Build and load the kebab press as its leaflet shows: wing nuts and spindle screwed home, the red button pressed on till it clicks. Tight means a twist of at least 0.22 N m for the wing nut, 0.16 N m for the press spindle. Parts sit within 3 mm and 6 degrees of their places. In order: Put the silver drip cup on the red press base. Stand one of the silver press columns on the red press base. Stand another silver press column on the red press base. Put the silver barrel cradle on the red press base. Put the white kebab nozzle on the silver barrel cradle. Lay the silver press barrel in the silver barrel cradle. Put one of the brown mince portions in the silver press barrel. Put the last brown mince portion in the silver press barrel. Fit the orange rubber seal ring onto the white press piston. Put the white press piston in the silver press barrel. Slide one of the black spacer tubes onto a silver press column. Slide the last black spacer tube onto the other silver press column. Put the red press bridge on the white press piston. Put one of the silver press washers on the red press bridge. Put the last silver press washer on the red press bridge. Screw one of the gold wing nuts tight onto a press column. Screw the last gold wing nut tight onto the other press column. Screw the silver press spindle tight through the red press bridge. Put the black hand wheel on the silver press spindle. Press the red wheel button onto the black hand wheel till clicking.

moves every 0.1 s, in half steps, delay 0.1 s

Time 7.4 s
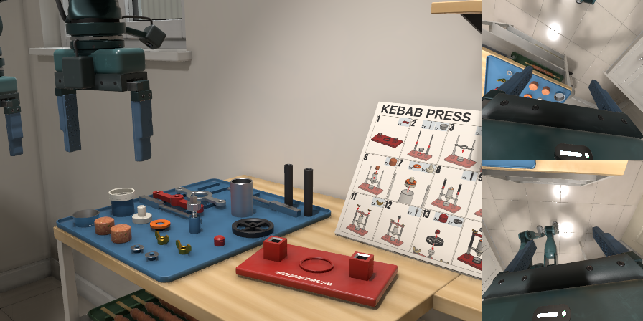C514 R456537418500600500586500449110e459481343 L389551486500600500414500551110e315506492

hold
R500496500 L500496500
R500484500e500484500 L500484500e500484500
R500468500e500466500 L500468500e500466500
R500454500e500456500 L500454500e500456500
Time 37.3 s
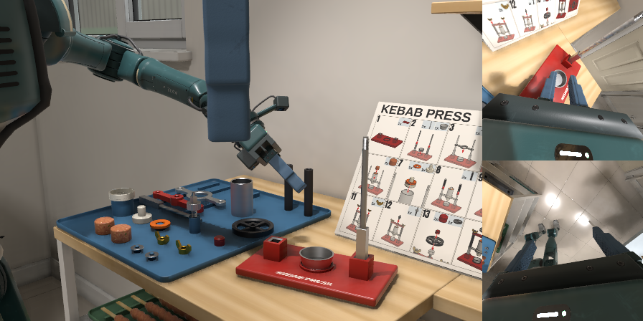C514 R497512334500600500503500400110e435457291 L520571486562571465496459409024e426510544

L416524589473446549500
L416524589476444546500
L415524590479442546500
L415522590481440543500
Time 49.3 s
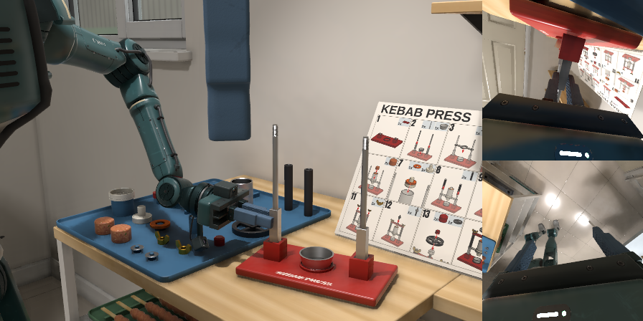C514 R497512334500600500503500400110e435457291 L512585481587514452548500588016e438516540

L497510500
hold
hold
L500500500500500500500
hold
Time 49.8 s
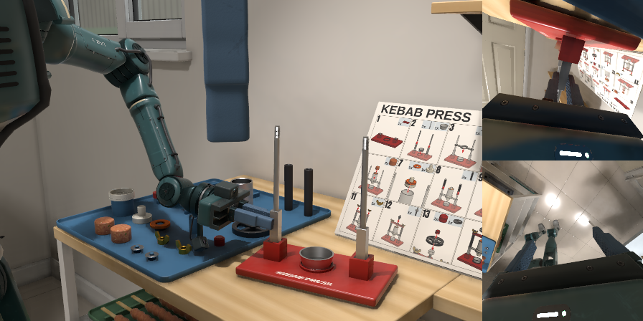C514 R497512333500600500503500400110e435457291 L513585481587514452548500587016e438515540

hold
hold
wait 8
L500500500500500500515
L500500500500500500510
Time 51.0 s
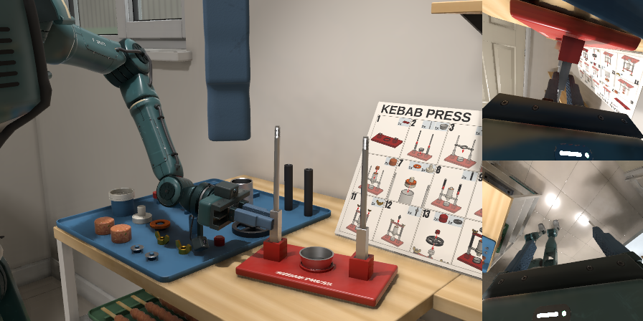C514 R497512334500600500503500400110e435457291 L513585481586514452549500587016e438515540

hold
hold
hold
L497496500499500499500
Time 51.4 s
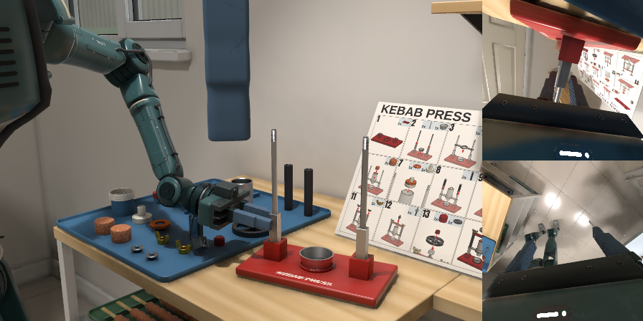C514 R497512334500600500503500400110e435457291 L513585481586514452549500587026e438515540

L496494502497500497500
L499490501498500496500
L499488501
L500490500
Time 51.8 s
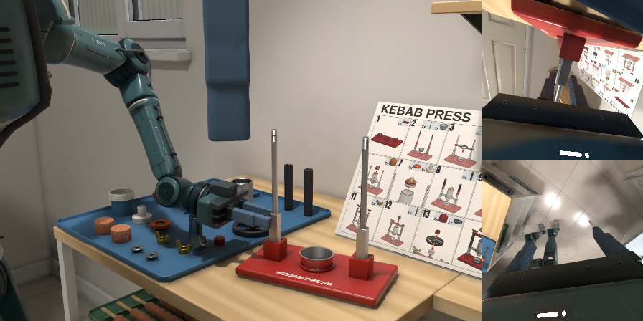C514 R497512334500600500503500400110e435457291 L512583481587512452549500587026e437515540

hold
hold
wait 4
L501500499
hold
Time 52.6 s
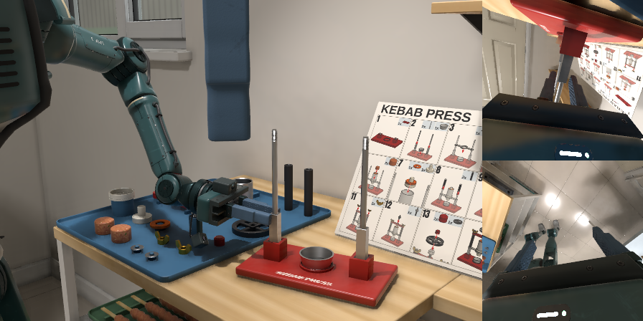C514 R497512334500600500503500400110e435457291 L512582481587512452549500587026e437515541

hold
hold
L490490505
L481478512
L469462518e444476521
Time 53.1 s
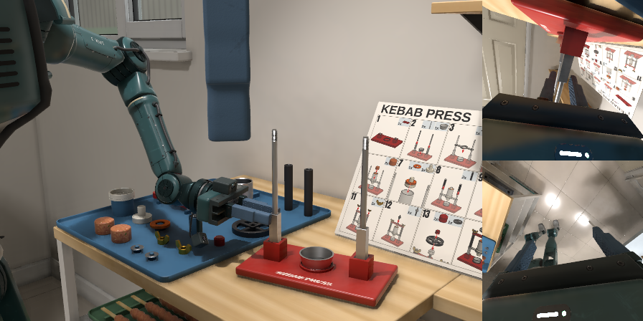C514 R497512334500600500503500400110e435457291 L512582481587512452549500587026e436514541

L464450521e431468523
L472444521501500501500e435462519
L486444520506502503500e440460514
L487462534517502508500
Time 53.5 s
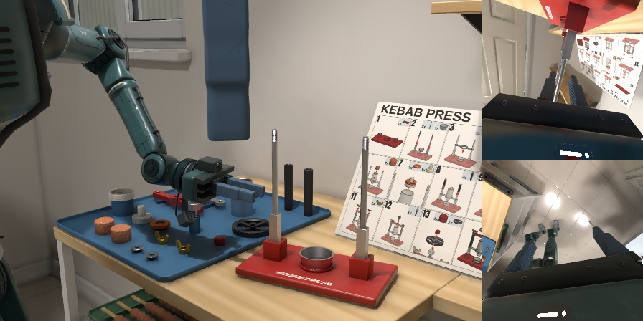C514 R497512334500600500503500400110e435457291 L505570486587513452549500587026e420505546

L483480553530504512540
L476502566537508516540
L472520576540510519540
L474526580540510519540
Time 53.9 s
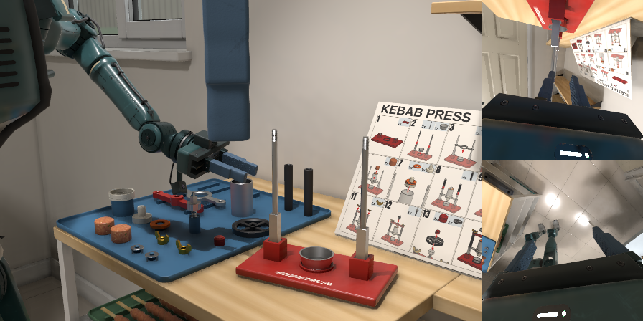C514 R497512334500600500503500400110e435457291 L500567498582533453553485583039e405497547

L477524574537510519537
L477524569535512519500
L476524566532512519500
L472524570533514520500
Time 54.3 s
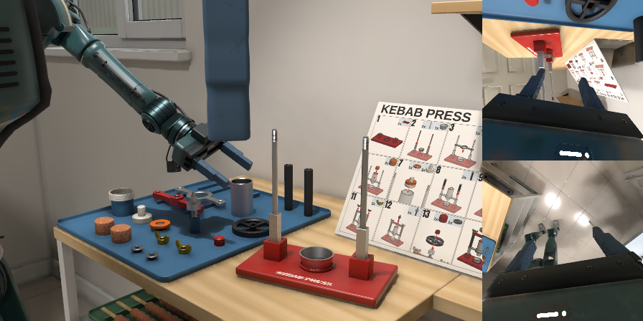C514 R497512334500600500503500400110e435457291 L496572512574553459561473574070e401492546

L470524579536518523500e514462497
L467526584537520524500e520468497
L462530599542526528500
L454534613545532534500
